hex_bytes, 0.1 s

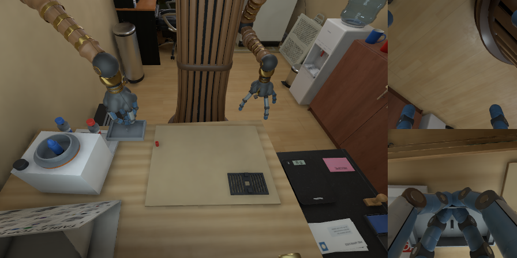R -279 623 575, 3 100 2, 71 -1 -70, 2, tips 0 -11 177, 10 -1 178, -1 11 178, -11 1 178. L 422 741 841, 11 99 0, -97 10 -22, 195, tips 0 110 179, 110 0 179, 0 -110 179, -110 0 179. Base. Camera 1492, 3 76 65, 100 -4 0

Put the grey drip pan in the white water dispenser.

7906DD7FC7F5800833FFF800800800800800800800800800800800800800800800800800800000800800800800800800800800800800800800800800800
